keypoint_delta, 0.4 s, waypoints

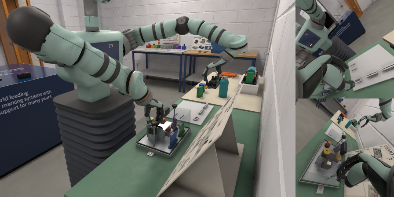R 18 337 629, -1 100 0, 84 1 55, 16, tips 13 25 104, 21 56 106, 5 53 105. L 322 258 921, 0 100 0, 98 0 -21, 35, tips 13 -15 104, 20 -63 106, 6 -63 105. Base. Camera 469, -1 36 93, 100 2 0

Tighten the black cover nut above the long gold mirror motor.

R495500502511501521492500483t506526488i497482493m500488494 L498498499496501501504501499t500500500i500500500m500500500 B500500500
